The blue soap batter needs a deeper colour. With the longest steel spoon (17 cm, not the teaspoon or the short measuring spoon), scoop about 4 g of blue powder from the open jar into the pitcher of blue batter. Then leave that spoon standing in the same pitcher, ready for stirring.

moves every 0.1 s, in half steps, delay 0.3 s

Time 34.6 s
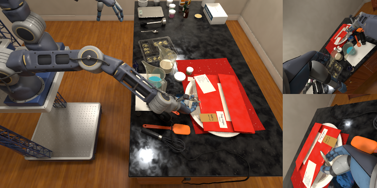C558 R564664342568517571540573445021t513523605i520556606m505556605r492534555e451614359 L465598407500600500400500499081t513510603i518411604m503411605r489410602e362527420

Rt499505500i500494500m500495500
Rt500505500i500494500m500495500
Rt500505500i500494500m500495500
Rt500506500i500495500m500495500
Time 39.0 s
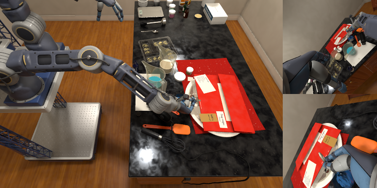C558 R564664342568517571540573445000t513533604i520543606m505543604r492536547e451614359 L465598407500600500400500499081t513510603i518411604m503411605r489410602e362527420

hold
hold
hold
hold
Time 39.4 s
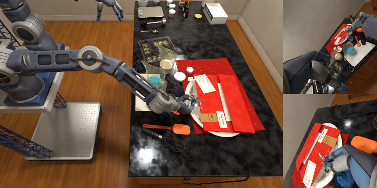C558 R564664342568517571540573445000t513533604i520543606m505543604r492536547e451614359 L465598407500600500400500499081t513510603i518411604m503411605r489410602e362527420

hold
hold
hold
hold
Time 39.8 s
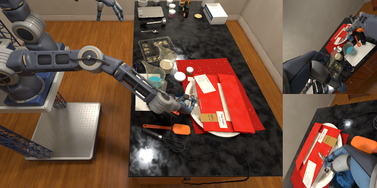C558 R564664342568517571540573445000t513533604i520543606m505543604r492536547e451614359 L465598407500600500400500499081t513510603i518411604m503411605r489410602e362527420

hold
R494498499502504500500
R490500497506510499500
R487500495508516501500
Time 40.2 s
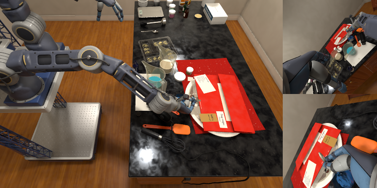C558 R564664342568517571540573445000t513533604i520543606m505544604r492536547e451614359 L465598407500600500400500499081t513510603i518411604m503411605r489410602e362527420

R485502492510520501500
R483502490512522503500
R485500490515524506500
R488500485517524510500
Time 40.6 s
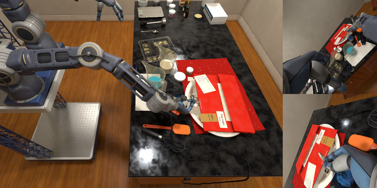C558 R562664340574514566534576445000t513533604i520543606m505544604r492536547e450612362 L465598407500600500400500499081t513510603i518411604m503411605r489410602e362527420

R490500483519522512500i499497498m499496498r500501500
R494498479522518514500
R496498478524514514500
R496498478526514513500
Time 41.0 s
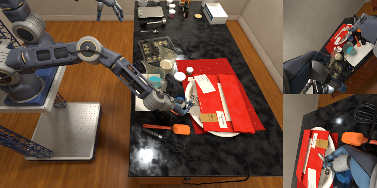C558 R560665337584512553520584450000t512533604i520543606m506544604r492536547e449609366 L465598407500600500400500499081t513510603i518411604m503411605r489410602e362527420

R494500479528514513500
R492500481527514511500
R490500481527514509500
R490498483527514509500t503512496m500494497
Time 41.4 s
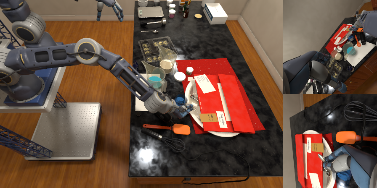C558 R559665333588511546508592462000t512533604i520542605m505545604r492537547e450607362 L465598407500600500400500499081t513510603i518411604m503411605r489410602e362527420

R488498483525516509500
R482498486525518507500
R480496486525522505500
R479492488523522506500
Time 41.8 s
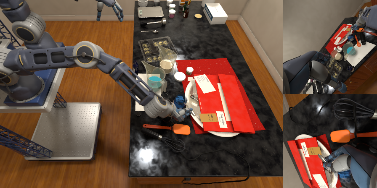C558 R558666328592509538496599485000t512533604i520542605m505545604r492537547e450606357 L465598407500600500400500499081t513510603i518411604m503411605r489410602e362527420

R477490492523522504500
R475486493520524502500
R474482497518526502500
R478484498514522500500
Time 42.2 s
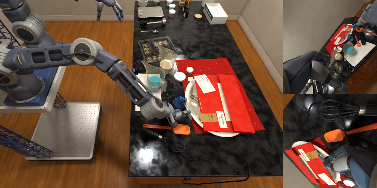C558 R554665325597508524491600504000t512533604i520542605m505545604r492537547e449602357 L465598407500600500400500499081t513510603i518411604m503411605r489410602e362527420

R484488498510514501500
R490492499506508499500
R496496500502502500500
hold
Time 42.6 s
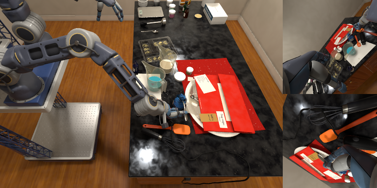C558 R550662323599507509492598517000t512533604i520542605m505545604r492537547e448595361 L465598407500600500400500499081t513510603i518411604m503411605r489410602e362527420

Rt504512496i500499499
hold
hold
hold
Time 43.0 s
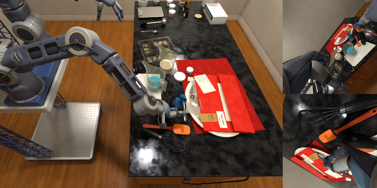C558 R549662323600507506492598519000t512533604i520542605m505545604r492537547e447593361 L465598407500600500400500499081t513510603i518411604m503411605r489410602e362527420

hold
hold
hold
R498496500502500500500
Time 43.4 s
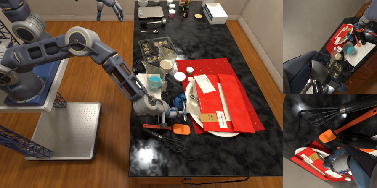C558 R549662323600507506492598519000t512533604i520542605m505545604r492537547e447593361 L465598407500600500400500499081t513510603i518411604m503411605r489410602e362527420

R498496498506500497500i499500499m499493496
R500496498512498497500
R500496498516498496500
R496492500518496496500
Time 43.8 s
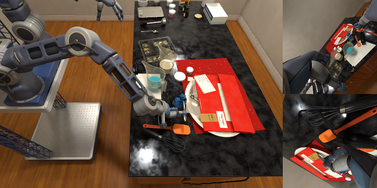C558 R549662323600507506492598520000t512533604i520542605m505545604r492537547e447593361 L465598407500600500400500499081t513510603i518411604m503411605r489410602e362527420

R491486507519494494500
R485478514518494496500
R478472522514492498500
R472470535508490499500
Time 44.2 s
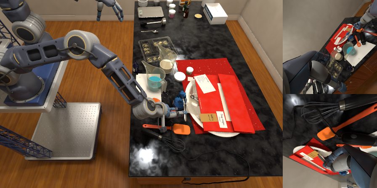C558 R549661323600503509494595532000t512533604i519542605m505544604r492537547e447593357 L465598407500600500400500499081t513510603i518411604m503411605r489410602e362527420

R464472542504490500500
R461478547502490500500
R459486547500488500500
R457492549498486500500
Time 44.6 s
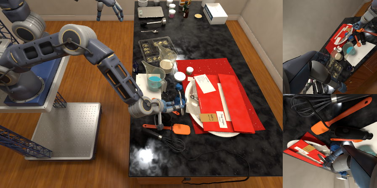C558 R544655329599500515494592540000t512533604i519542605m505544604r492537547e446588357 L465598407500600500400500499081t513510603i518411604m503411605r489410602e362527420

R457494551498486498500e486478536
R457496551498488498500
R457498551496488500500
R461498545496490500500
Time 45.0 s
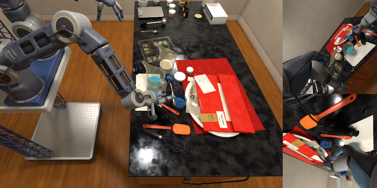C558 R535653340597500524490592539000t512533604i519542606m505544604r492537547e442580363 L465598407500600500400500499081t513510603i518411604m503411605r489410602e362527420

R466498538498490500500e485478510
R477498527e487478495
R486498516500496500500e493484491
R491498509e497492494
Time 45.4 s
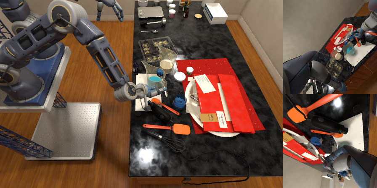C558 R526653351595501532487593535000t512533604i519542606m505544604r492537547e439575370 L465598407500600500400500499081t513510603i518411604m503411605r489410602e362527420

R496498502
hold
hold
hold
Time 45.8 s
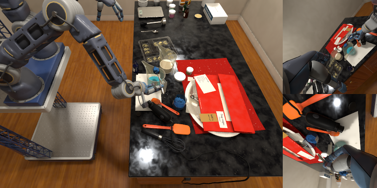C558 R524653354594501535487593535000t512533604i519542606m505544604r492537547e437571369 L465598407500600500400500499081t513510603i518411604m503411605r489410602e362527420

hold
hold
hold
R496494502494500499500 L494498521
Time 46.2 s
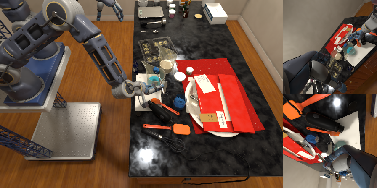C558 R524653354594501535486593535000t512533604i519543606m505544604r492537547e437571369 L465598407500600500400500499081t513510603i518411604m503411605r489410602e362527420

R496492504486500498500 L491496545
R497488506475500495500 L485494568
R497486508467500494500 L483494584
R495484511463502492500 L482494594
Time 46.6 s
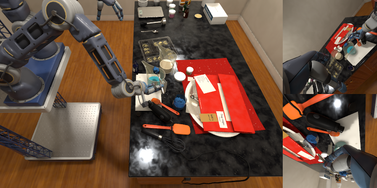C558 R524652354594501535487593533000t512533604i519543606m505544604r492537547e436571370 L465598408500600500400500499081t513510603i518411604m503411605r489410602e362527420

R495484511463502492500 L483494598
R495484511463502494500 L483492600
R497484510463502494500 L481492601
R495486513463500492500 L482494591
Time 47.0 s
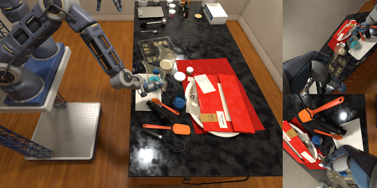C558 R524650356594505534491599511000t512533604i519543606m505544604r492537547e432568377 L462597426500600500400500499081t513510603i518411604m503411605r489410602e359527421

R496486515463500492500i500498498m500494497 L484494578
R496486517463502492500 L489496562
R494488519463500492500 L492496541
R492488521463500494500 L494498521
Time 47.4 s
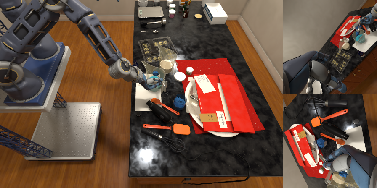C558 R523647358595509531496598483000t512533604i519543606m505544604r492537547e427567388 L459596447500600500400500499081t513510603i518411604m503411605r489410602e359527423

R494488521463500494500
R494488523463500492500
R493490525461502492500 L498498498
R493488529461502492500
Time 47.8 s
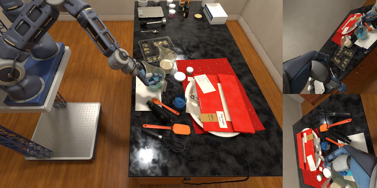C558 R522645362595513528501590456000t513533604i520542606m506544604r492537547e421571401 L457595457500600500400500499081t513510603i518411604m503411605r489410602e361527424

R493488529465500492500
R494488523473500495500
R495486513481500496500
R498480496502500500500
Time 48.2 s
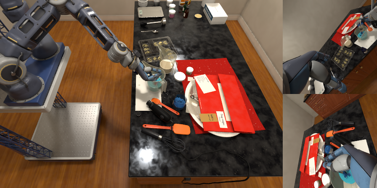C558 R521643368596515524505573432000t513533604i520542606m506544604r492537547e414582416 L457596457500600500400500499081t513510603i518411604m503411605r489410602e361527424

R500476482523500504500
R503472470533500504500
R505472469537500506500
R505472469537500508500
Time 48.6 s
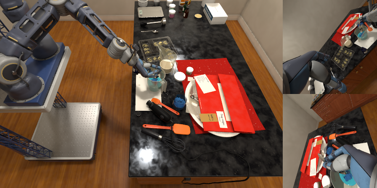C558 R521639370596516523507566426000t513533604i520542606m506544604r492537547e410585421 L457595457500600500400500499081t513510603i518411604m503411605r489410602e361527424

R507472469535500506500
R516476464529500505500
R529484455521500504500
R544492445510498503500
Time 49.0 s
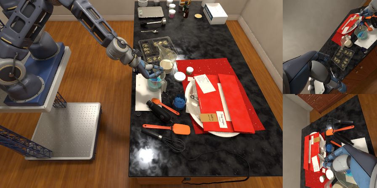C558 R522634364596513526503584446000t513533604i520542606m506544604r492537547e415567404 L457595457500600500400500499081t513510603i518411604m503411605r489410602e361527424

R556498438
R559500435500500500500e551534452
R559504435
R560514439496500498500
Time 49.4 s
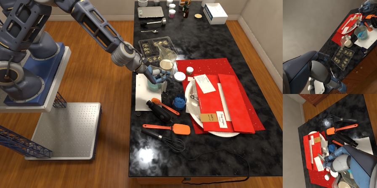C558 R531631353595512528501590457000t513533604i520542606m506544604r492537547e422560387 L457595457500600500400500499081t513510603i518411604m503411605r489410602e361527424

R558524443492500497500
R555534450488500497500
R550540456486500498500
R533544474483500496500
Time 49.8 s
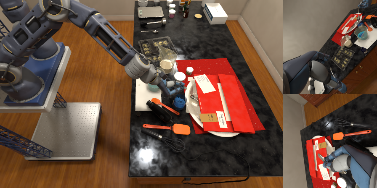C558 R544634339595513528501589455000t513533604i520542606m506544604r492537547e433569376 L457595457500600500400500499081t513510603i518411604m503411605r489410602e361527424

R517544492481500496500
R504536504483500496500
R499524506488500497500
R496510504
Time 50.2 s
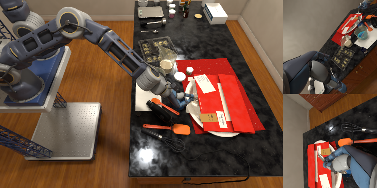C558 R553642332595514527503584446000t513533604i520542606m506544604r492537547e442582371 L457595457500600500400500499081t513510603i518411604m503411605r489410602e361527424

hold
hold
hold
hold
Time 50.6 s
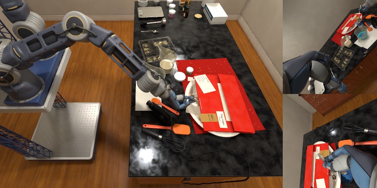C558 R554648333596515526504579439000t513533604i520543606m506544604r492537547e443588374 L457595457500600500400500499081t513510603i518411604m503411605r489410602e361527424

L496498500
L496496500
hold
hold
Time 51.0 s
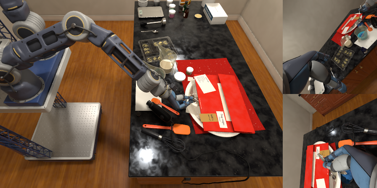C558 R554648333596515526504579439000t513533604i520543606m506544604r492537547e443588374 L457595457500600500400500499081t513510603i518411604m503411605r489410602e361527424

hold
R498506502498500498500
R498516504
R499526506496500498500
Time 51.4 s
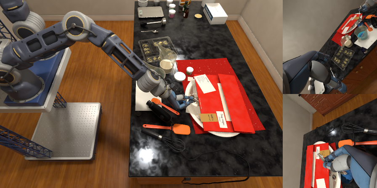C558 R554648333596514526504579439000t513533604i520543606m506544604r492537547e443588374 L457595457500600500400500499081t513510603i518411604m503411605r489410602e361527424

R499530506
R499532506502500500500
R500528500506500501500
R498526498512500503500
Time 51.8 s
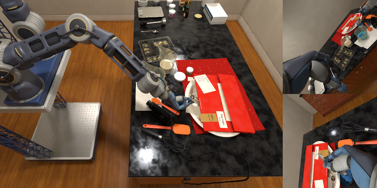C558 R554652333596514525505578437000t513533604i520543606m506544604r492537547e444591376 L457595457500600500400500499081t513510603i518411604m503411605r489410602e361527424

R498524498519500504500
R498522498525500505500
R498518498529500505500
R497512494531500507500
